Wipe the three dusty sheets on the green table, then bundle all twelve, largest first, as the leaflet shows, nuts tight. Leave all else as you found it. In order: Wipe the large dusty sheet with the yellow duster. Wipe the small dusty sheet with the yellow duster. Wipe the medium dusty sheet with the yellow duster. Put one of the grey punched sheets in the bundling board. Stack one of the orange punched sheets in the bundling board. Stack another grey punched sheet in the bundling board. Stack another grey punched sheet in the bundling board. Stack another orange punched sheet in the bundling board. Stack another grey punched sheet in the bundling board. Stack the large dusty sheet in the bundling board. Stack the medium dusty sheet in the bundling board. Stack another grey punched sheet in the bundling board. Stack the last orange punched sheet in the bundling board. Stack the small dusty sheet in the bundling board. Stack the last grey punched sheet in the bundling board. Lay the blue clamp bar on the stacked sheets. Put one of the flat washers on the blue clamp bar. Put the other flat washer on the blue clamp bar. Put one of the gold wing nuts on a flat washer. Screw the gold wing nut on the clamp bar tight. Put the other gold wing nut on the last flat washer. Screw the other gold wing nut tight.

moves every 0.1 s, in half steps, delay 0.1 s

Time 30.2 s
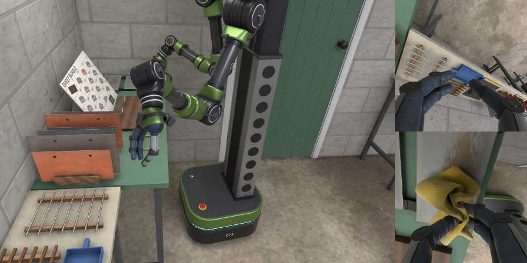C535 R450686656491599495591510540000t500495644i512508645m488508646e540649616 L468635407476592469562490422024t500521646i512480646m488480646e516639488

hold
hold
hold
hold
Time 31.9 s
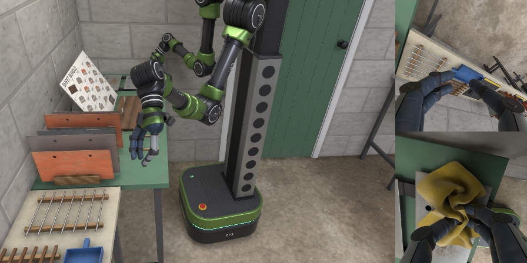C535 R444692685491600496591510539000t500495644i512508645m488508646e520652630 L468635407476592469562490422024t500521646i512480646m488480646e516639488

R515504392
R515506392
R515506394
R514506399
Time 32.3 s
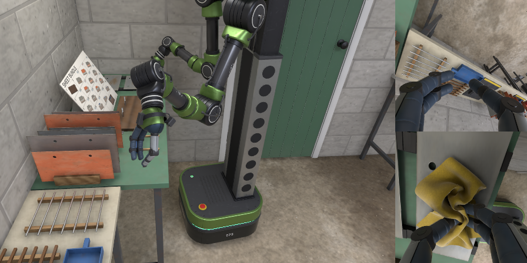C535 R445692667491600496591510539000t500495644i512508645m488508646e531651621 L468635407476592469562490422024t500521646i512480646m488480646e516639488

R500506424
R485506459
R477506516
R479506564
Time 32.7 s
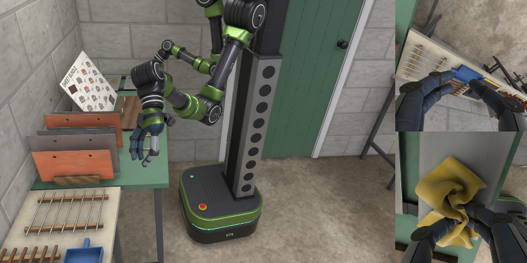C535 R446692653491600496591510540000t500495644i512508645m488508646e540649619 L469635407476592469562490422024t500521646i512480646m488480646e516639488

R484506598
R489506609
R491506613
R491506611
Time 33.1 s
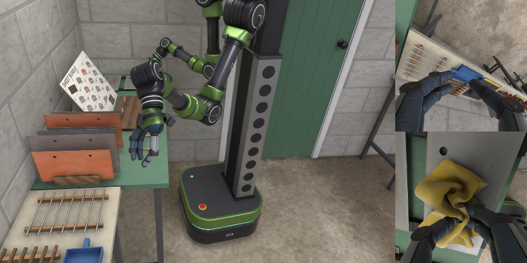C535 R442692666491599495591510539000t500495644i512508645m488508646e530651623 L468635407476592469562490422024t500521646i512480646m488480646e516639488

R489506611
R487506605
R480504576
R475506534
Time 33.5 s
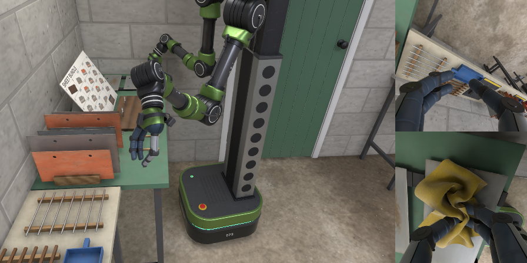C535 R440692684491599495591510539000t500495644i512508645m488508646e519652631 L469635407476592469562490422024t500521646i512480646m488480646e516639488

R482506477
R496506432
R510506403
R515504390
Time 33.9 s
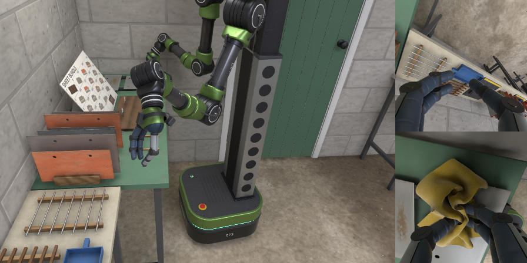C535 R437692684491600496591510539000t500495644i512508645m488508646e517652633 L468635407476592469562490422024t500521646i512480646m488480646e516639488

R517506388
R515506390
R515506392
R516506398
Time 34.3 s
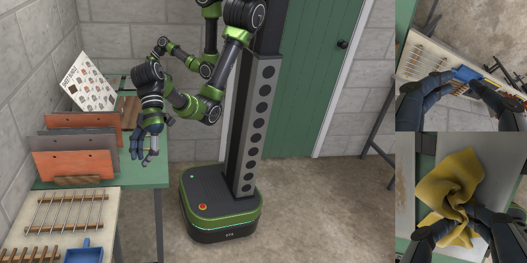C535 R439692666491600496591510539000t500495644i512508645m488508646e528652624 L468635407476592469562490422024t500521646i512480646m488480646e516639488

R512506427
hold
hold
hold
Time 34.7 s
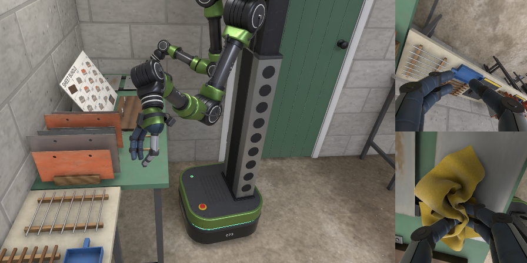C535 R440692652491600496591510540000t500495644i512508645m488508646e537650622 L469635407476592469562490422024t500521646i512480646m488480646e516639488

hold
hold
R496480498
R486458499
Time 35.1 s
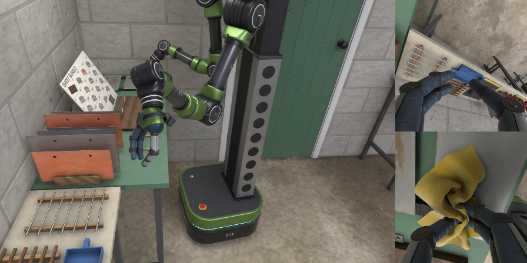C535 R440692652491600496591510540000t500495644i512508645m488508646e537650622 L468635407476592469562490422024t500521646i512480646m488480646e516639488

R454446504
R427454510
R403476516
R395498519
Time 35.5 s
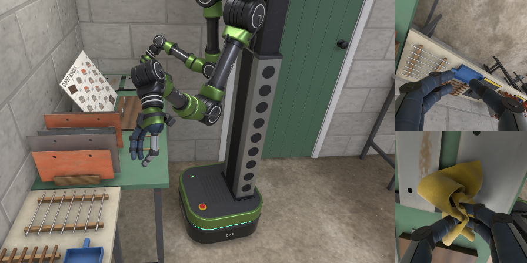C535 R434685652491600496591510539000t500495644i512508645m488508646e531652626 L468635407476592469562490422024t500521646i512480646m488480646e516639488

R405518514
R422532508
R444542503
R460544499
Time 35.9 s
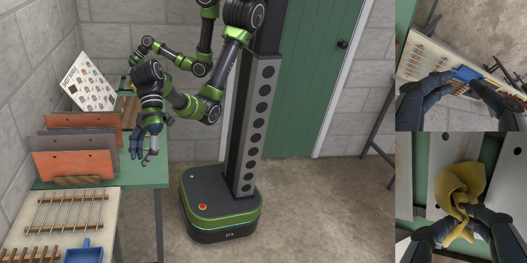C535 R416687655492600496591509540000t500495644i512508645m488508646e516652632 L468635407476592469562490422024t500521646i512480646m488480646e516639488

R476532498
hold
hold
hold
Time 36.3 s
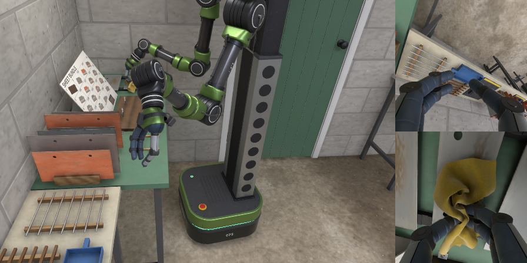C535 R412691654491600496591510539000t500495644i512508645m488508646e512652634 L469635407476592469562490422024t500521646i512480646m488480646e516639488

hold
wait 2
R500508524
R495508565
R491506605
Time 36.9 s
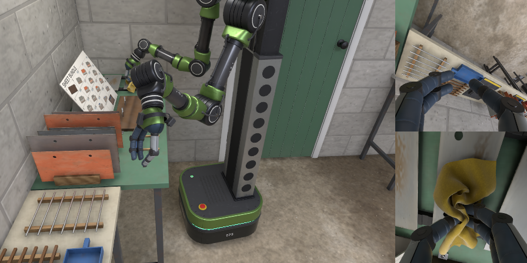C535 R411691655491600496591510539000t500495644i512508645m488508646e512652634 L469635407476592469562490422024t500521646i512480646m488480646e516639488

R488506625
R489506633
R489506633
R489506609
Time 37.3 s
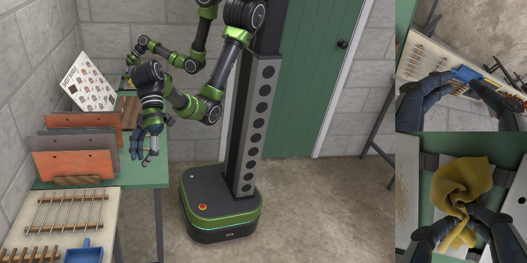C535 R409691673491599496591510539000t500495644i512508645m488508646e504651640 L468635407476592469562490422024t500521646i512480646m488480646e516639488

R484506568
R486506505
R497506444
R510506399
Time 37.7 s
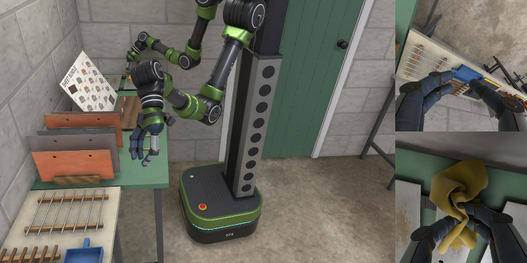C535 R406691686491599496591510539000t500495644i512508645m488508646e497648647 L468635407476592469562490422024t500521646i512480646m488480646e516639488

R518506376
R519506370
R519506368
R517506392
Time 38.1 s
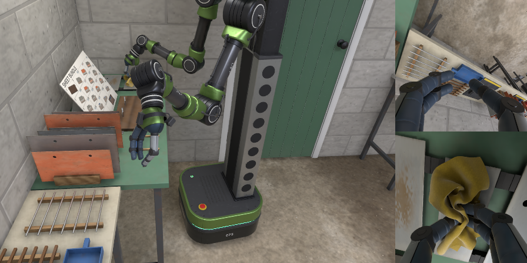C535 R407691668491600496591510539000t500495644i512508645m488508646e504651639 L468635407476592469562490422024t500521646i512480646m488480646e516639488

R512506433
R508506471
hold
hold
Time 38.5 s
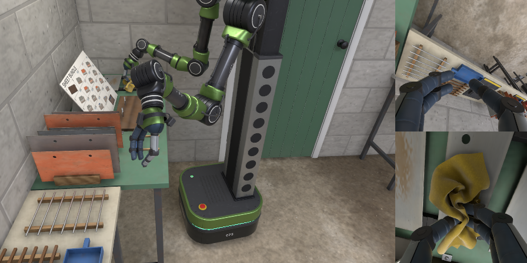C535 R409691654491600496591510540000t500495644i512508645m488508646e510652634 L469635407476592469562490422024t500521646i512480646m488480646e516639488

hold
hold
R498484500
R488462497
R461450491
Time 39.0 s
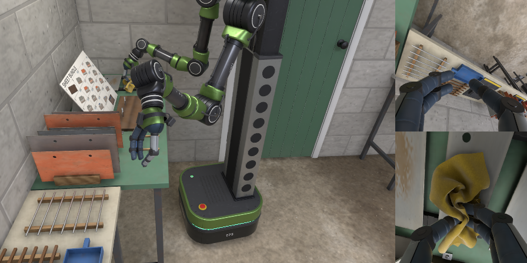C535 R408690654491600496591510539000t500495644i512508645m488508646e510652635 L468635407476592469562490422024t500521646i512480646m488480646e516639488

R437452485
R418476479
R410498477
R420520481
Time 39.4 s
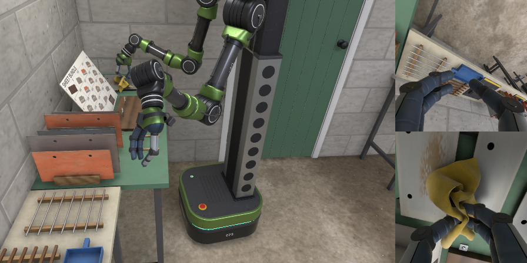C535 R397684651491600496591510540000t500495644i512508645m488508646e501650637 L468635407476592469562490422024t500521646i512480646m488480646e516639488

R435534487
R451542492
R463542495
R478530498
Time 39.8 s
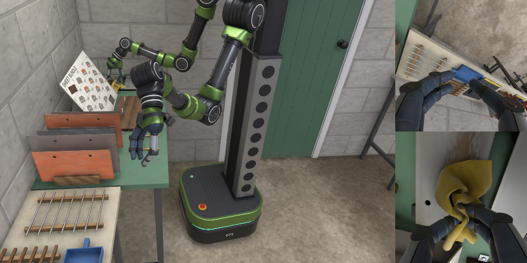C535 R386690649492600496591509539000t500495644i512508645m488508646e491648638 L468635407476592469562490422024t500521646i512480646m488480646e516639488

hold
hold
hold
hold
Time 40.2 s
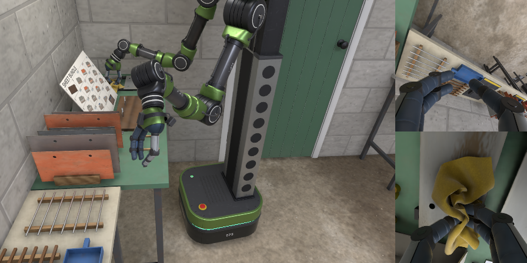C535 R384691649491599496591510539000t500495644i512508645m488508646e488647638 L469635407476592469562490422024t500521646i512480646m488480646e516639488

hold
R502510520
R498508552
R495508585
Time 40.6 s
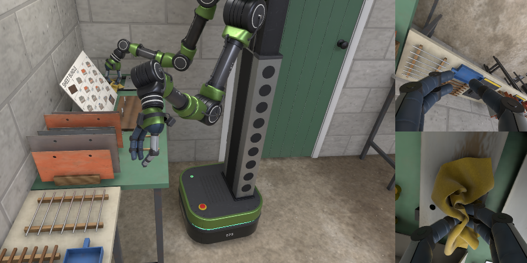C535 R383691650491599496591510540000t500495644i512508645m488508646e488647639 L469635407476592469562490422024t500521646i512480646m488480646e516639488

R492506603
R491506609
R493506609
R493506607
